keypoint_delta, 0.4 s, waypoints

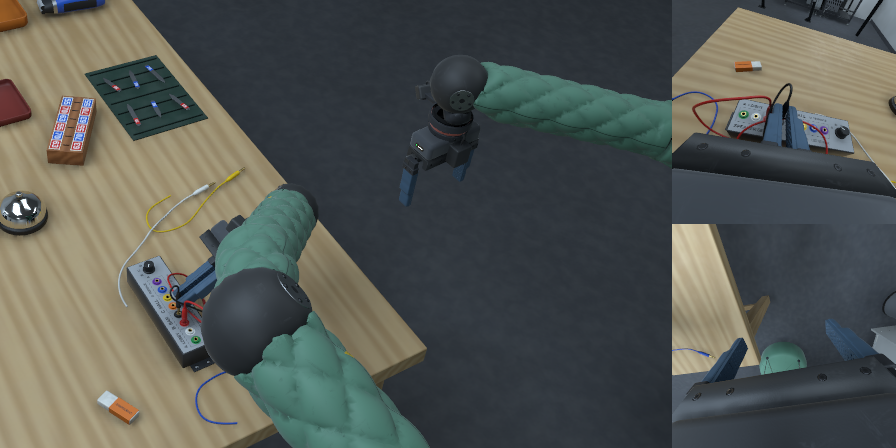R 292 1053 1172, 0 100 0, 79 0 61, 110. L -94 1140 962, -72 49 -49, -56 0 83, 7. Camera 1214, 9 70 71, 99 -12 0

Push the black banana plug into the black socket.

R500500499500499501500499501 L500507498504500495496500506
